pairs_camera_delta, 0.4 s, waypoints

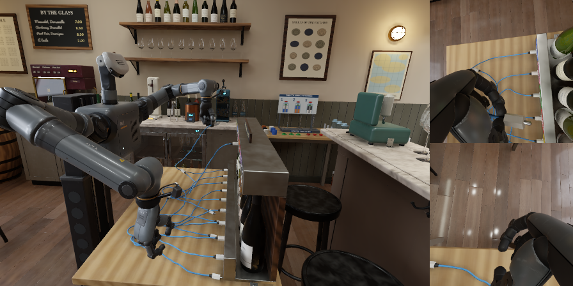R -143 283 654, 36 64 68, -47 75 -46, 11, tips 17 27 107, 26 66 109, 6 43 75, -13 41 67. L -13 -95 1259, 32 89 -33, 38 -44 -81, 0, tips 14 -36 107, 24 -52 109, 6 -45 63, -14 -42 56. Base. Camera 636, 2 -96 -28

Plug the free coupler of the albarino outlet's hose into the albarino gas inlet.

R: position x=-1 y=+0 z=+0 rotation rx=+0.1 ry=+0.0 rz=+0.0 grip=+1 thumb thumb_x=+0 thumb_y=+0 thumb_z=+0 index index_x=+0 index_y=+0 index_z=+0 middle middle_x=+0 middle_y=+0 middle_z=+0 ring ring_x=+0 ring_y=+0 ring_z=-1 | L: position x=+29 y=+45 z=-10 rotation rx=-1.2 ry=+2.8 rz=+6.8 grip=+1 thumb thumb_x=+5 thumb_y=-13 thumb_z=-7 index index_x=-1 index_y=+11 index_z=-8 middle middle_x=+0 middle_y=+0 middle_z=+0 ring ring_x=+0 ring_y=+0 ring_z=+0
